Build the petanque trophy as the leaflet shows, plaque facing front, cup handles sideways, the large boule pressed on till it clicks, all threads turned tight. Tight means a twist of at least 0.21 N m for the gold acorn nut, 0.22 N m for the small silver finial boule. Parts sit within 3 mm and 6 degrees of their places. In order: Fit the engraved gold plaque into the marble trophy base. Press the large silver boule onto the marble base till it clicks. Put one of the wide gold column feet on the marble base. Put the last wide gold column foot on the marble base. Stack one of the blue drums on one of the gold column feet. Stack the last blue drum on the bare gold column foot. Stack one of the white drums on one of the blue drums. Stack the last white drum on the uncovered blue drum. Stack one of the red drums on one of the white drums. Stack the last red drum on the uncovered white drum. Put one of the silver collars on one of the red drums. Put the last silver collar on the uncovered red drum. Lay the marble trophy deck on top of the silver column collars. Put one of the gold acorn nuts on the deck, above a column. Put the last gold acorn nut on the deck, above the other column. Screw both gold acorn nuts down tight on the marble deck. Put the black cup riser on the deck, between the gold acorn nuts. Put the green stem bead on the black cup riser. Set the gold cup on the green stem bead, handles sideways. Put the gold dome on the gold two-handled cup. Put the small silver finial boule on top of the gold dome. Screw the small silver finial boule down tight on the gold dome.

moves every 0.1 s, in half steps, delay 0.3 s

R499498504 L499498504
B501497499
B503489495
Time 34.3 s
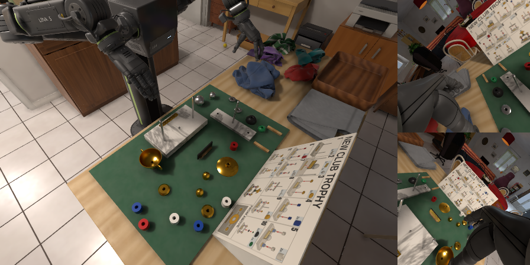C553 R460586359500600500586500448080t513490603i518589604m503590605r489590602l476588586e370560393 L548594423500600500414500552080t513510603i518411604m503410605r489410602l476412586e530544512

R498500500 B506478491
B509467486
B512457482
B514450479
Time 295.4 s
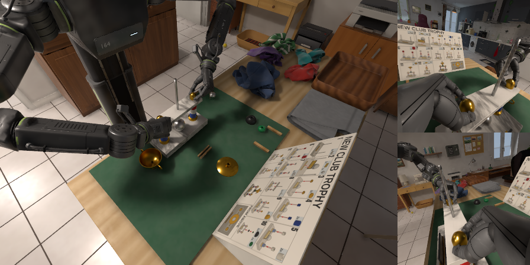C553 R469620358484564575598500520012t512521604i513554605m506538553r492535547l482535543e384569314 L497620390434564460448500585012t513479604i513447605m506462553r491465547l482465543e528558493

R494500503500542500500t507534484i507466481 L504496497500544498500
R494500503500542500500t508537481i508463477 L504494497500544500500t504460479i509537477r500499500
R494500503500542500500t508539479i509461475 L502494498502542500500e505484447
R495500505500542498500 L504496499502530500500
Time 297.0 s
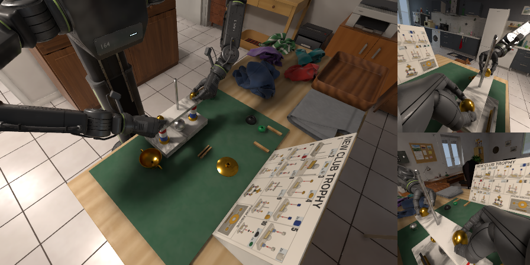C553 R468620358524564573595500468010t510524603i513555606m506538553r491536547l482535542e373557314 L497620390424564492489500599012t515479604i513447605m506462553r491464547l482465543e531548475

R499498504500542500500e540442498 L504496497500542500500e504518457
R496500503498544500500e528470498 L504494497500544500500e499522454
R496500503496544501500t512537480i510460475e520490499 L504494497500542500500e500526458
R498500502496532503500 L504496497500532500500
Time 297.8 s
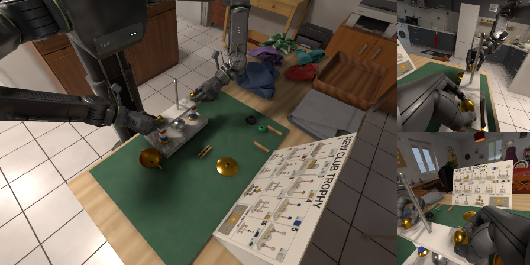C553 R468620358547564561580500440010t510524603i512555606m506538553r491536547l482535542e379548314 L497620390425564517522500598012t515479604i513447605m506462553r491464547l482465543e532551466

hold
L500500502500500500500t501460478
hold
hold
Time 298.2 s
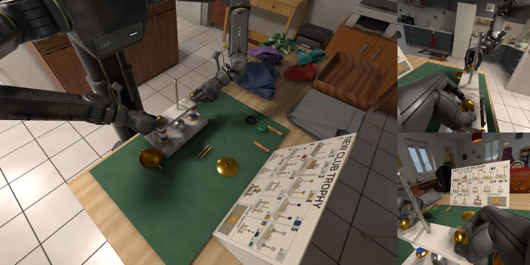C553 R468620358548564560579500438010t511524603i512555606m506538553r491536547l482535542e380548314 L497620390425564519524500597012t515479604i513447605m506462553r491464547l482465543e532552465

hold
L500500502500500500500
hold
hold
hold
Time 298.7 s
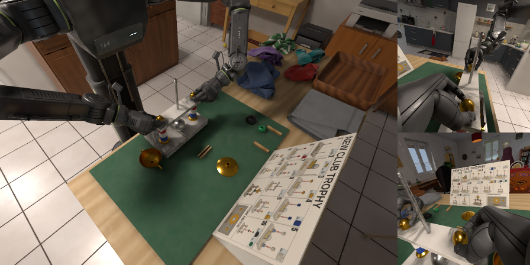C553 R468620358548564560579500438010t511524603i512555606m506538553r491536547l482535542e380548314 L497620390425564518524500597011t514478604i513447605m506462553r491464547l482465543e532552465

Rt511536482i509461477 Lt501462481i507537478
Rt506519494i504479492 L502498500t499480494i503520493
Rt499500500i500501500 L504494499500502500500t502500500i499500500
Rt500499500 Lt501501500i500499500e500506502
Rt500499500i499502500 Li500498500
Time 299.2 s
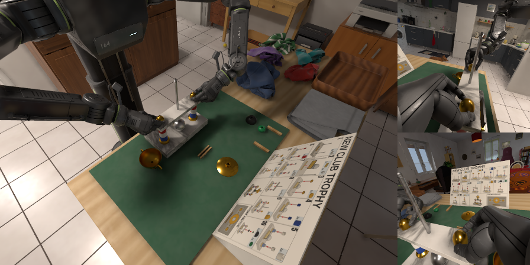C553 R468620358548564560579500438010t511524603i513555606m506538553r491536547l482535542e380548314 L497620390425564518523500597011t512478604i513447605m506462553r491464547l482465543e532552465

Rt500499500i500501500 L502496502t501500499i500498499
Rt500498500i500503500 Lt501502499i501498499
Rt501492500i500508499m500499504r500500501l500499501 Lt501507500i501491500m500501504r500500502l500501501
Rt502489500m500500505r500498505l500498504 Lt500507500i500490500m500502506r500502505l500502505
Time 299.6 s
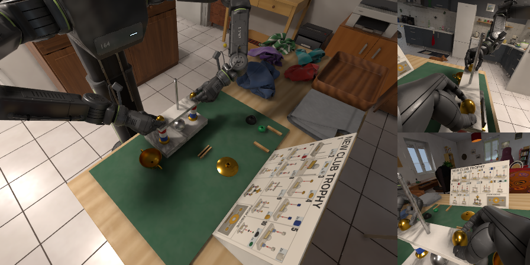C553 R468620358548564560578500438014t511521604i513557606m506538553r491536547l482535542e380548314 L497620390425564519524500597016t513482604i512444605m506462553r491464547l482465543e532553465

Ri500505500m500500505r500499504l500499503 Lt499504501i499494501m500501506r500501503l500501503
Rt501497500m500500505r500499506l501499505 Lt499500500m500500505r500501505l500500502
Rt500501500 Lr500501504l501500501
Rt500502501m500499503r500499504l501500503 Lm499500502
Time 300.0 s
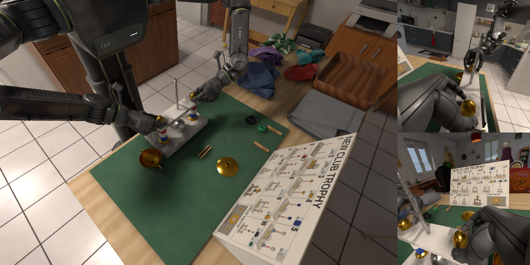C553 R468620358548564560578500438023t512515604i513564605m506537556r491535548l481534544e380548314 L498619390425564519524500597025t514487604i513436605m506463556r491464549l482466544e532553465

R500496500498496500500r500500502 L498498502500494500500l500500501
R500494500494488501500l500500501 L499496504500486500500m500500501r500500501l500500501
R500492502490476503500m500500501 L499492504500474500500l500500501
R502490502486466504500 L499490506500462498500l500500501
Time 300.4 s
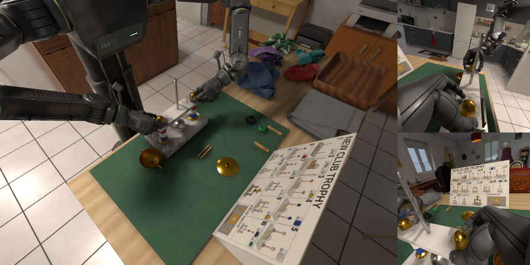C553 R468620358548564560578500438027t513512604i513566606m506537561r491534554l482533549e380548314 L498619390425564519524500597026t513487604i512434606m505463561r491466554l482467547e532553465

R502488502484460504500 L499488506500454500500l500500501
R502486502484456504500 L499488508498450500500l500500501
R502484500485454506500 L499488508500448500500
R502484500485454506500 L499488508500448500500l501500501
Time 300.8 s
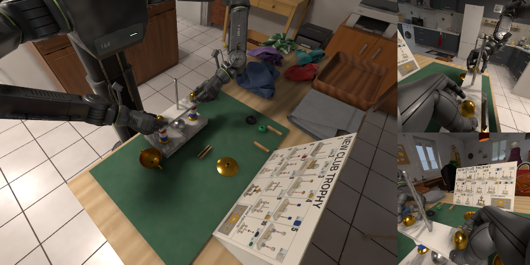C553 R468620358541567562584498446026t513513605i513566606m506537562r491534555l482533550e380546314 L497619390424564511513499599025t513487604i512434606m505463562r491466555l482467548e532552470

R504486499483454506500 L499486506500448500500
R504486501482454505500 L497488507500448500500
R502486502482454505500e506514497 L497488507500448500500
R502486502482454505500e508524497 L495488507500448500500
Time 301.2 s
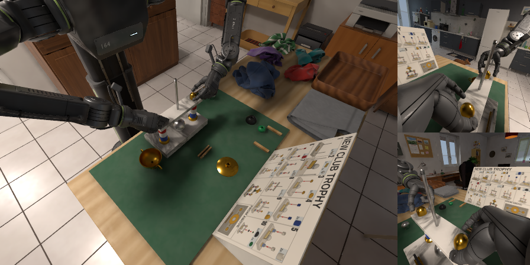C553 R468618358524573564594497467026t513513605i513566606m506537562r491534555l482533550e380543314 L498617390424564490486500599025t513487604i512435606m505463562r491466555l482467549e531550480

R500486502479460505500e512512498 L495486505499458494500
R500484502472468504500e518484501 L494486503502474486500
R501484506464478501500e531448508 L496486501505494475500
R501482506457486498500e547412520 L496486501508510469500
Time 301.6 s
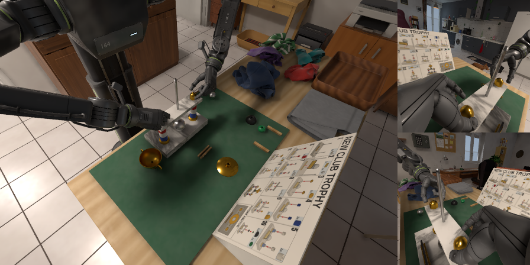C553 R468616358507579561600498492026t513513605i513566606m506537562r491534555l482533550e382544314 L498615390430564469459499591025t513487604i512435606m505463562r491466555l482467550e529550488

R499482506453490497500e557388530 L496486501511520462500e497428454
R497480507451492497500e553392535 L496486499510526458500e495432454
R495480511451492497500e529436522 L496486499512528458500e494440458
R495480511451492495500e505488505 L496486499512528458500e492448461
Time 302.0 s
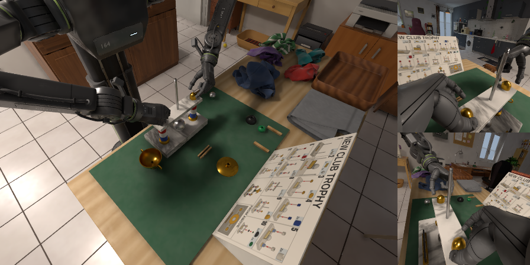C553 R468614358498588547600499507026t513513605i513566606m506537562r491534555l482533550e386538315 L497614390440571464451503587025t513487604i512435606m505463562r491466555l482467550e529544487

R499482508452494493500e493520491 L494486499512528458500e491450463
R501482504454494492500e494530489 L492486497512530458500e488450461
R499484490463490493500e486526490 L492488499512530458500e488450457
R494488471477482495500e473516494 L494488499512530458500e486450456
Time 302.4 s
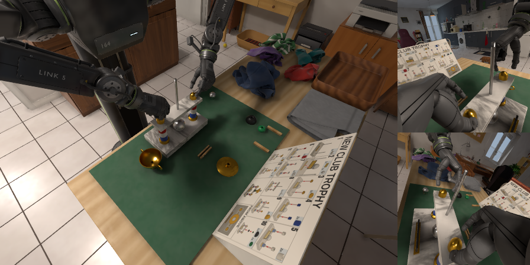C553 R468612359497597522599500512026t513513605i513566606m506537562r491534555l482533550e391527319 L498612390453585476465506593025t513487604i512435606m505463562r491466555l482467550e528534481

R486500445488472498500e459512496 L494488499512528458500e484450456
R479516424496462499500e449520495 L494488499512528456500e481452454
R474536417498456498500e446548490 L492488499512528458500e477450453
R470558419500452498500e447580483 L492490499510526460500e477454455
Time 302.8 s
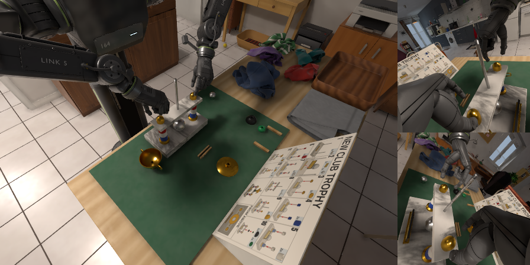C553 R468610357500600501599500517026t513513605i513566606m506537562r491534555l482533550e389531317 L497611390470595488481506598025t513487604i512435606m505463562r491466555l482467550e527527475

R470576432500450498500e457602484 L510494501508522469500e486472474
R470590444500448498500 L537500503505516481500e498498500
R472600460500448498500 L571516504503512490500e516530528
R478606473500448498500 L600534508501510496500e525556537
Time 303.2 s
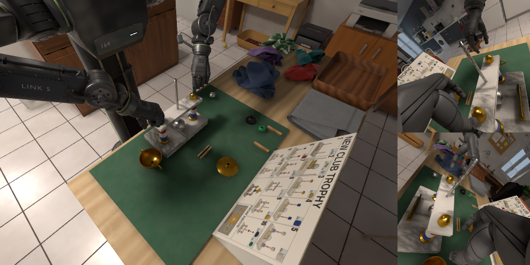C553 R465614345500600500593500538026t513513605i513566606m506537562r491534555l482533550e380537315 L497609390491600497497502600025t513487604i512435606m505463562r491466555l482467550e524520468

R486598484500454498500 L617552510500508498500e527564533
R489582492498462500500 L624566509500508498500e528576526
R493558497498472500500 L624574509498508498500e531604532
L622576509498510498500e530628542
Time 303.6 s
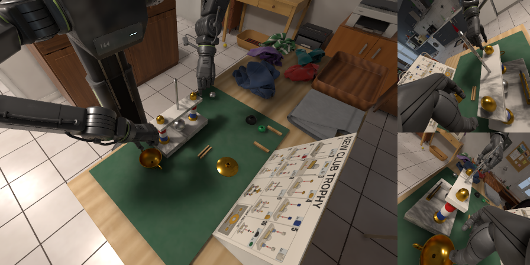C553 R460629337500600500579500561026t513513605i513566606m506537562r491534555l482533550e378551314 L506611390500600500505500600025t513487604i512435606m505463562r491466555l482467550e525522470

L623578513498510500500e524642541
L626578516500510500500e516632524
R498500502 L626578518500510500500
L626578516498508498500
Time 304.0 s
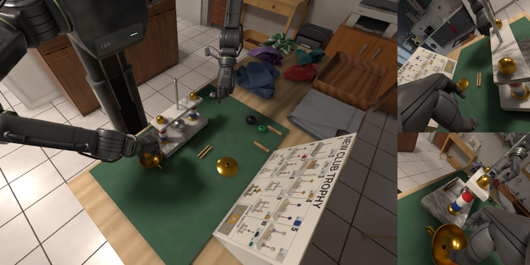C553 R459640336500600500567500574026t513513605i513566606m506537562r491534555l482533550e382559313 L525622391500600501510500600025t513487604i512435606m505463562r491466555l482467550e529536475

L621578515498508498500
L617578514498508498500
L603570512500508498500
L584560510500506498500
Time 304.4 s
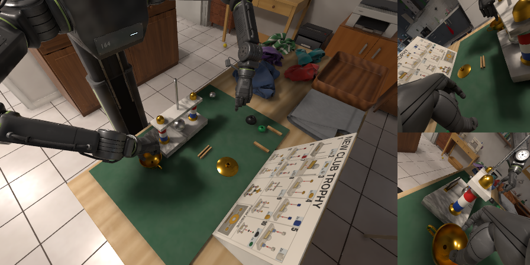C553 R459640336500600500566500575026t513513605i513566606m506537562r491534555l482533550e382559313 L544634393499600501515499599025t513487604i512435606m505463562r491466555l482467550e531555478

L556542508
L529524506
L510510503500502498500
hold
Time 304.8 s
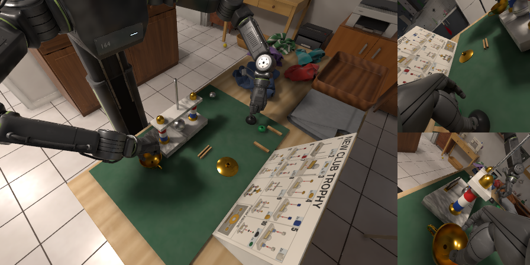C553 R459640336500600500566500575026t513513605i513566606m506537562r491534555l482533550e382559313 L562645395499600501519500598025t513487604i512435606m505463562r491466555l482467550e530568471

hold
hold
hold
Rt500498500i500503500m499500501
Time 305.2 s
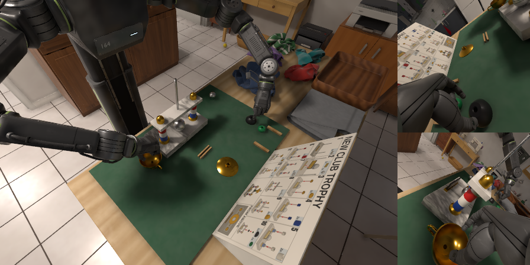C553 R459640336500600500566500575026t513513605i513566606m506537562r491534555l482533550e382559313 L566648395499600500520500598025t513487604i512435606m505463562r491466555l482467550e530572468

Rt500487500i500516498m499504512r500501504l500500502
Rt500471496i502529493m498526531r499509527l501499514
Rt499464489i504535487m498551532r497541541l497519535
Rt500470484i505527487m499561516r498571527l493556530
Ri503516490m500550497r500561507l491571503
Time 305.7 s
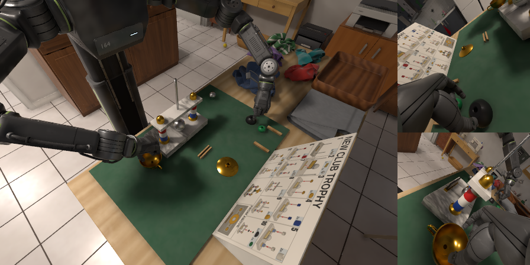C553 R459640336500600500566500575039t513505605i513576605m505538571r491534558l482533551e382559313 L566648395500600500520500598025t513487604i512435606m505463562r491466555l482467550e530572468

Rr501533493l493551486
Rm500511495r500515492l499522484
Rt500499499l501506493
Lt500501501i501498500m500500501
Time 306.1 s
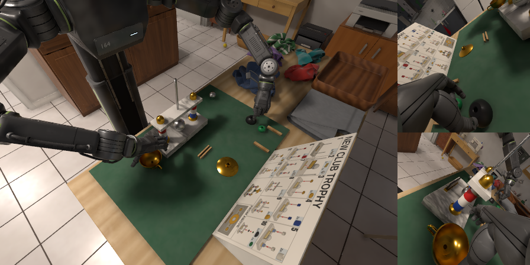C553 R459640336500600500566500575080t513470590i517608591m503604594r490601593l474593581e382559313 L566648395500600500520500598025t513487604i512435606m505463562r491466555l482467550e530572468

Lt500506502i502492501m499499512
Lt500514501i504484501m499490529
Lt500519499i505483499m499465539
Lt500517497i506486497m501455529
